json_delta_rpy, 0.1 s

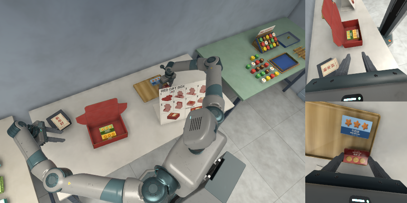R 536 -587 32, 0 0 -100, -29 -96 0, 97. L 704 282 224, -28 -55 -79, -89 46 0, 46. Base. Camera 68 442 1438, 27 -50 -83, -77 -62 12

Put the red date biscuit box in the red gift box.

{"right": {"grip": 0.74}}
